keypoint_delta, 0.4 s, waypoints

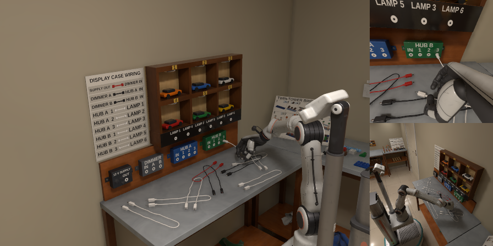R 292 799 1738, -46 87 -17, -30 2 95, 6, tips 24 47 154, 25 87 156, 9 62 105, -14 57 94, -30 55 84. Base. Camera 835, -1 31 95, 100 4 0

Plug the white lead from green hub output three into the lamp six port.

R500502501496500505498499496t500500500i500500500m500501500r500500500l500500500
